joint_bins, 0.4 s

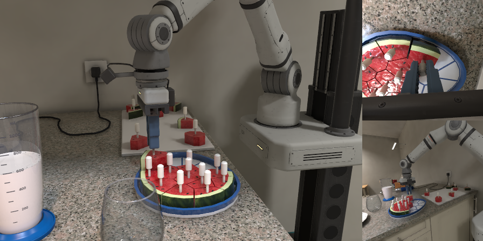R joints -38 35 85 0 60 33, 532 373 89, 1 0 -100, 10 -100 0, 11. Torso joints 466. Camera 581 1024 323, -16 -95 -28, -99 17 -1

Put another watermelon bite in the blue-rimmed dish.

127 133 130 128 121 129 20 128
